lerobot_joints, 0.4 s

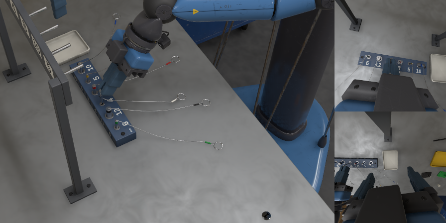R joints 6 20 94 0 -114 -6, 542 -267 177, 0 0 -100, 0 -100 0, 94. L joints -36 10 81 -17 -58 30, 546 -58 72, 58 -12 -80, -20 -98 -1, 3. Torso joints 832. Camera 957 575 1000, -40 -44 -80, -75 66 2
{"right_j1.pos": 6.3, "right_j2.pos": 19.9, "right_j3.pos": 93.8, "right_j4.pos": 0.0, "right_j5.pos": -113.7, "right_j6.pos": -6.3, "right_grip.pos": 100, "left_j1.pos": -36.5, "left_j2.pos": 9.9, "left_j3.pos": 80.9, "left_j4.pos": -17.4, "left_j5.pos": -58.1, "left_j6.pos": 29.6, "left_grip.pos": 3, "t1.pos": 831.5}

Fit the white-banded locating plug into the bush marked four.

{"right_j1.pos": 6.3, "right_j2.pos": 19.9, "right_j3.pos": 93.7, "right_j4.pos": 0.0, "right_j5.pos": -113.7, "right_j6.pos": -6.4, "right_grip.pos": 100, "left_j1.pos": -37.3, "left_j2.pos": 8.9, "left_j3.pos": 79.7, "left_j4.pos": -20.4, "left_j5.pos": -54.1, "left_j6.pos": 32.3, "left_grip.pos": 0, "t1.pos": 831.6}
